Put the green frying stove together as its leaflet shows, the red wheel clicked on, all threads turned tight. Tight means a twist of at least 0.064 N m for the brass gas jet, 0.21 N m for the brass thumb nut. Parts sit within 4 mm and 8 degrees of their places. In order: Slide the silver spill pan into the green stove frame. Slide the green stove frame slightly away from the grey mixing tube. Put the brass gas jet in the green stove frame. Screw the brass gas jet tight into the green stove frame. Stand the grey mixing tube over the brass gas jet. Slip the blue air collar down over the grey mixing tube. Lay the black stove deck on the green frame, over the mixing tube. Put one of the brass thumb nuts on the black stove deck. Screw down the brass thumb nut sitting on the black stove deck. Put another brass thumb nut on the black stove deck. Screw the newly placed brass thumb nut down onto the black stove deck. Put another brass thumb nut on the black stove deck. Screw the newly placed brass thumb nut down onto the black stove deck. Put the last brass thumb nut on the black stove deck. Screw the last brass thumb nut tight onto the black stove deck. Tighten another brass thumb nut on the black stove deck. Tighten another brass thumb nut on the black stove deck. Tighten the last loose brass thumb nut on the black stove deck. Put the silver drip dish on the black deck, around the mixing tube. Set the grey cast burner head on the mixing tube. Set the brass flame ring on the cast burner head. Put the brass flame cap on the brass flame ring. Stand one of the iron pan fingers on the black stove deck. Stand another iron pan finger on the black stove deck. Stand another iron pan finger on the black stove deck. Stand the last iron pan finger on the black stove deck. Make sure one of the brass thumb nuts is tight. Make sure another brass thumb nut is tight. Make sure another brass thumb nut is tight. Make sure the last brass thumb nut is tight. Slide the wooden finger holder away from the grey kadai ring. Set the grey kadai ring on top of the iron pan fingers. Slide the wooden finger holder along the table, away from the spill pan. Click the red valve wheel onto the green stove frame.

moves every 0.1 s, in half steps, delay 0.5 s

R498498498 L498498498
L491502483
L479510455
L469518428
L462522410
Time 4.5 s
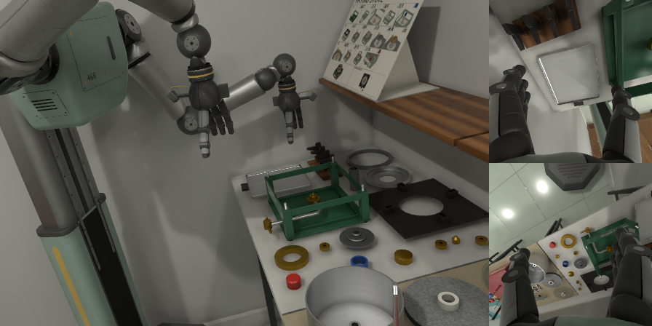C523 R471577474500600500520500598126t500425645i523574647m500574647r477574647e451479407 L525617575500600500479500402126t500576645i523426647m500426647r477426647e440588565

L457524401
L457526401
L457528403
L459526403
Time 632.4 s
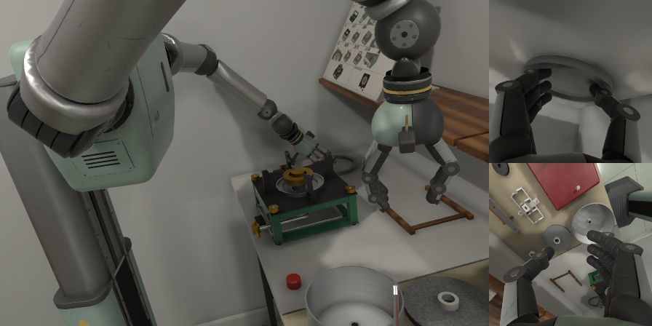C523 R551577376500600500404500527051t500465645i523533646m500534647r477533647e498481328 L547658590558581511460517590060t500540645i523463646m500462647r477462646e456541575

Lt500499500i500500499
Lt500496500
L498496498
L500494496t500501500i500497500m500496500r500496500
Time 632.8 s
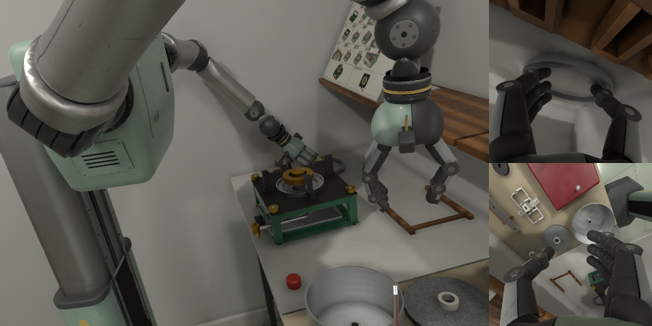C523 R551577377500600500404500527051t500465645i523533646m500534647r477533647e498481328 L539657589557581511460517590062t500542645i523462647m500462647r477462646e451538576

L505488484506500506500t500505500i500493500m500493500r500493500
L512482469513500513500t500509500i500490500m500490500r500489500
L526474462512510527500t500511500i500488500m500488500r500488500
L534470468507522540500t500512500i500488500m500488500r500488500
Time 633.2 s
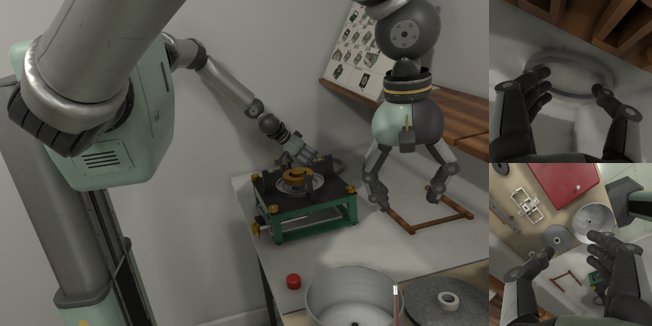C523 R551577377500600500404500527051t500465645i523533646m500534647r477533647e498481328 L539655589557581511460517590062t500542645i523462647m500462647r477462646e450536577

L534478498501528544500t500513500i500488500m500487500r500488500
L526492530495532544500t500512500i500488500m500488500r500488500
L521498543493532545500t500510500e613522456
L516508533495528538500e618520442
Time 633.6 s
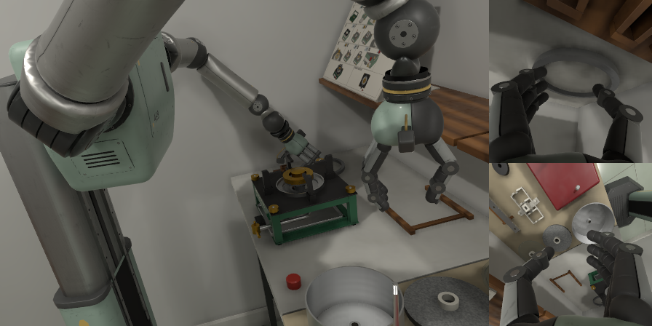C523 R551577377500600500404500527051t500465645i523533646m500534647r477533647e498481328 L542653584549586514461507592077t500548645i523453647m500453647r477453647e453536576

L514516523496524530500
L505518512497516520500
hold
hold
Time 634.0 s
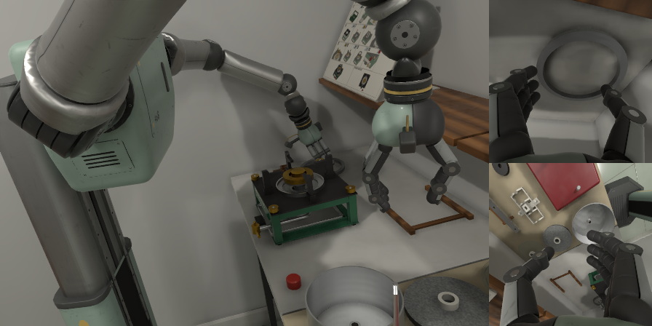C523 R551577377500600500404500527051t500465645i523533646m500534647r477533647e498481328 L547651588520598504482500598103t500561645i523440647m500439647r477439647e470540571

L494496500502500500500
hold
Lt500498500i500507501m500505501r500507501
hold
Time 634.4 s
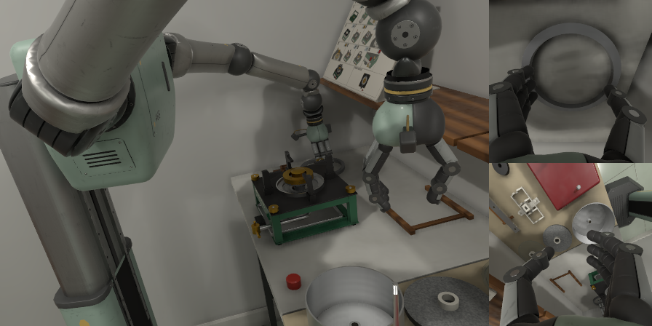C523 R551578376500600500404500527051t500465645i523533646m500534647r477533647e498481328 L550654591505600499495501600108t500564645i523438647m500438647r477438647e487545561

Li500507501r500507501
Li500505500m500504500r500505500
Li500504500r500504500
Lr500504500
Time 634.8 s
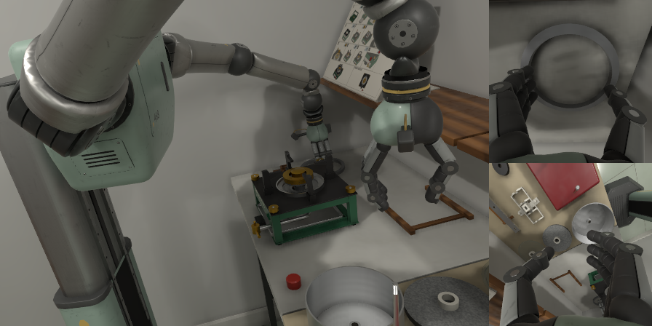C523 R551577377500600500404500527051t500465645i523533646m500534647r477533647e498481328 L549654591505600500495501600108t500564645i523439647m500438647r477439647e487545561

Li500503500m500502500r500504500
Li500503500m500502500
L498498496
Lt500501499i500502499m500502499r500502499
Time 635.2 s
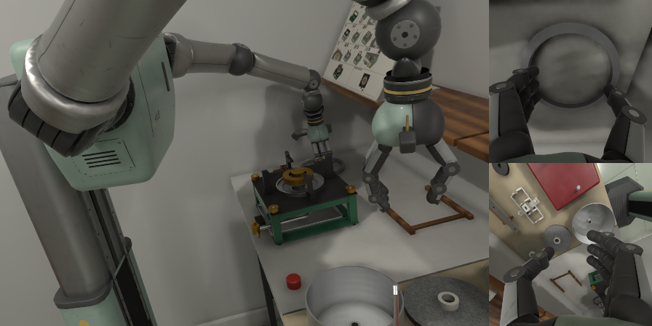C523 R551577376500600500404500527051t500465645i523533646m500534647r477533647e498481328 L550654591505600500495500600100t500562645i523446648m500444648r477446648e487545561

Li500502499m500502499r500502499
Li500502499m500502499r500502499
Lt500501500
L498500496498500500500t500499500i500501500m500501500
L495508492494500500500t500499500
L495518492494500500500t500499500
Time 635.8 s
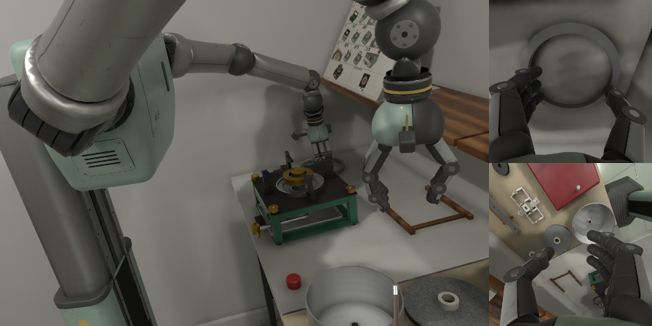C523 R551577377500600500404500527051t500465645i523533646m500534647r477533647e498481328 L550654591505600500495500600097t500563645i523451647m500448647r477452647e487545561

L498528494
L498526496
L498512496t500501500
Lt500503501
Lt500502501
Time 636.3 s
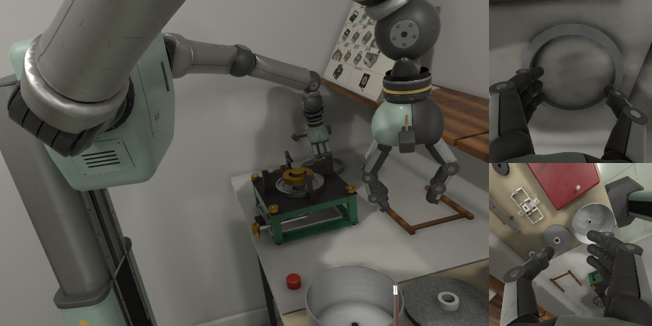C523 R551577377500600500404500527051t500465645i523533646m500534647r477533647e498481328 L549656590505600497495503600096t500562645i523452647m500449647r477452646e488546560

hold
Lt500501502i500491500m500496501r500492500
Li500488499m500497501
Li500486498m500497501r500492500
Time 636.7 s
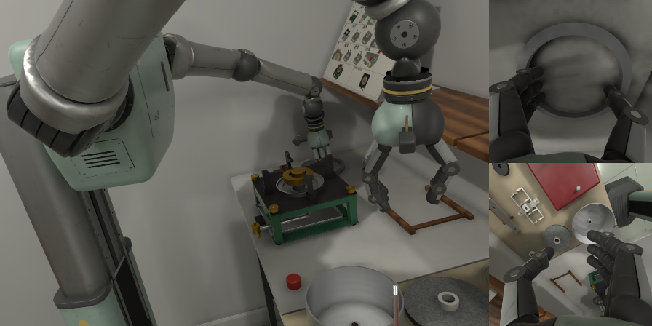C523 R551577376500600500404500527051t500465645i523533646m500534647r477533647e498481328 L549659590505600497495503600096t500563644i523453647m500449647r477452646e491549556

Lt500504500i500491499m500497501r500494500
Lt500509498i500495501m500496501r500495501
Lt500513495i500499501r500495500
Lt500517493i500500502m500496500r500495500
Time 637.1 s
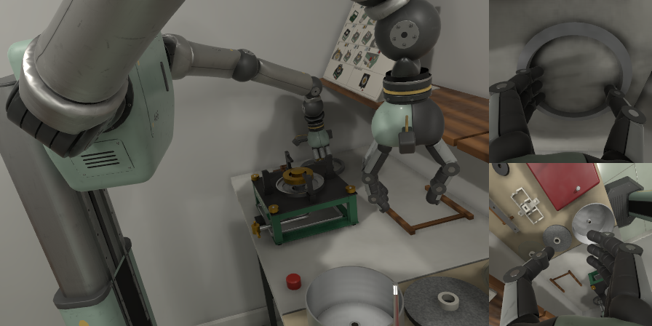C523 R551577376500600500404500527051t500465645i523533646m500534647r477533647e498481328 L550659590505600498495502600100t500564646i523447647m500446647r477447647e491549556

Lt500520491i500499501m500495500r500492499
Lt500521490i500497501m500495500r500490498
Li500493499m500495500r500486497
Li500488497m500494499
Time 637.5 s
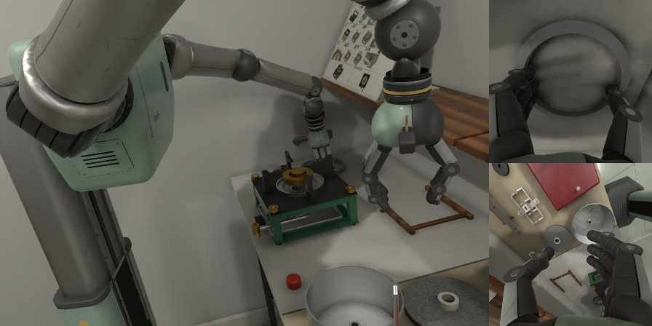C523 R551578376500600500404500527051t500465645i523533646m500534647r477533647e498481328 L550659590505600498495502600106t500566647i523441647m500442648r477443647e491549557

Li500485496m500491498
Lt500518492m500488497
hold
hold
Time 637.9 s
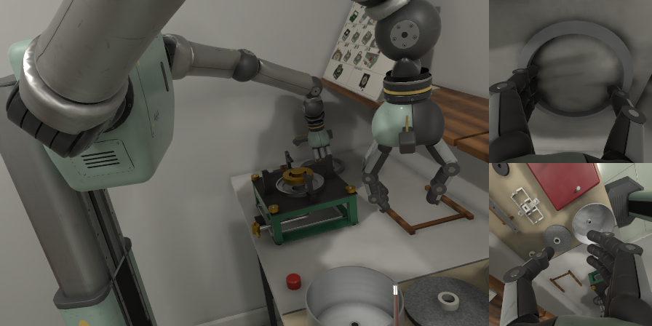C523 R551578376500600500404500527051t500465645i523533646m500534647r477533647e498481328 L550659590505600497495504600111t500569645i523444649m500440649r477445648e491550556

L494504498500500500500t500507499i500491498m500492498r500491498
Lt500507500i500489498m500490498r500488498
L494494498i500487497m500487496r500486497
L494476496t500510498i500485496m500485495r500485496
L496468496t500517494i500485496m500485495r500485496
